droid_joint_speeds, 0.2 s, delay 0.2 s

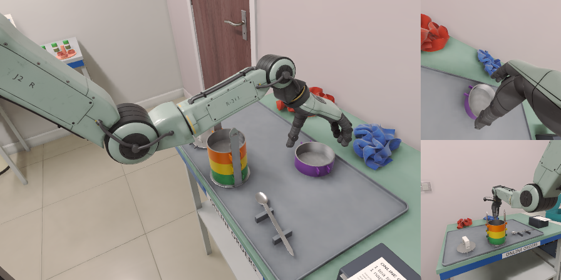R joints 18 27 75 -12 -67 19, 721 -233 95, 0 0 -100, 81 -59 0, 115, tips 20 -12 148, 28 124 149, 5 124 150, -17 124 146. Torso joints 772. Base. Camera 129 -539 604, 48 63 -61, 73 -67 -12

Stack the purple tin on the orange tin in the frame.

[0.00, -0.01, -0.25, -0.03, 0.26, 0.06, 0.00, 0.000, 0.000, 0.000, 0.000, 0.000, 0.000, 0.000, 0.000, 0.000, 0.000, 0.000, 0.000, 0.000, 0.000, 0.000, 0.00]
